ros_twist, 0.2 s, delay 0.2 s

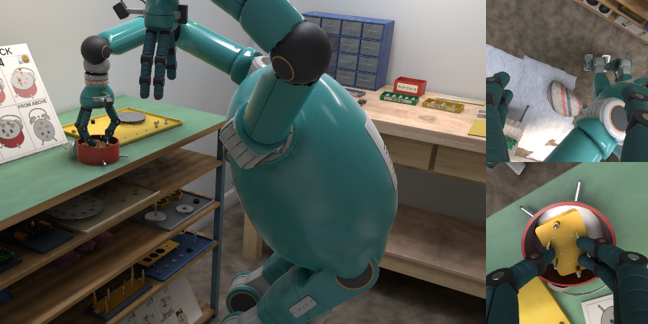R 518 -53 58, 0 0 -100, 72 70 0, 25, tips 0 -22 145, 12 19 146, -12 20 146. L 247 362 328, 0 0 -100, 0 -100 0, 126, tips 0 75 145, 12 -74 147, -12 -74 147. Base. Camera 14 1334 559, 8 -93 -36, -99 -11 6

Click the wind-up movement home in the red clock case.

right_twist: {linear: {x: 0.002, y: 0.002, z: 0.050}, angular: {x: 0.00, y: 0.00, z: 0.00}}
right_gripper: {position: 0.058}
right_thumb: {thumb_x: 0.000, thumb_y: -0.007, thumb_z: 0.001}
right_index: {index_x: 0.000, index_y: 0.011, index_z: 0.001}
right_middle: {middle_x: 0.000, middle_y: 0.008, middle_z: 0.001}
left_twist: {linear: {x: 0.000, y: 0.000, z: 0.000}, angular: {x: 0.00, y: 0.00, z: 0.00}}
left_gripper: {position: 0.126}
left_thumb: {thumb_x: 0.000, thumb_y: 0.000, thumb_z: 0.000}
left_index: {index_x: 0.000, index_y: 0.000, index_z: 0.000}
left_middle: {middle_x: 0.000, middle_y: 0.000, middle_z: 0.000}
cmd_vel: {linear: {x: 0.000, y: 0.000}, angular: {z: 0.00}}
